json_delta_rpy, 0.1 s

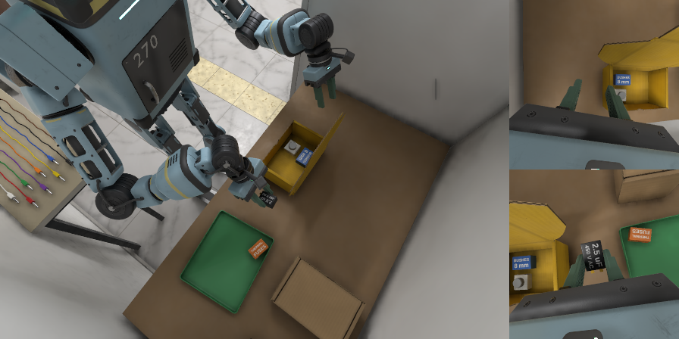R 504 -199 114, 54 -5 -84, -4 -100 3, 33. L 541 163 169, 44 -24 -87, -34 -94 9, 45. Base. Camera 608 -405 876, -21 33 -92, 89 46 -4

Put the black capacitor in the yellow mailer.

{"right": {"position": {"x": 4.9, "y": 22.2, "z": -0.3}, "rotation": {"roll": 0.2, "pitch": 0.3, "yaw": -1.3}, "grip": 0.28}}
